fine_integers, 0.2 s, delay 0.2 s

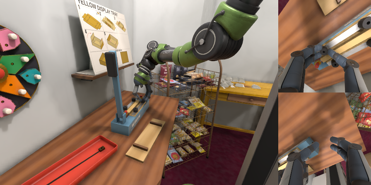R 529 -252 117, 0 0 -100, -48 -88 0, 29, tips 0 -23 145, 12 22 147, -12 22 147. L 487 -95 85, -5 -4 -100, 68 73 -7, 14, tips 0 16 145, 12 -15 146, -12 -15 146. Base. Camera 274 569 382, 31 -88 -35, -94 -34 2
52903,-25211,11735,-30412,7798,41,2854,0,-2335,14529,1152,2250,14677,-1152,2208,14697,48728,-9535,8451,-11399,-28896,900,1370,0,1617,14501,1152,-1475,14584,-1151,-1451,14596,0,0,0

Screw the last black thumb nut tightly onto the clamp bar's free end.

52880,-25229,11747,-30415,7798,32,2843,0,-2310,14523,1151,2254,14684,-1151,2220,14696,48770,-9678,8479,-23593,-20063,559,39,0,623,14097,1151,-752,14318,-1152,-773,14369,-14,12,-1
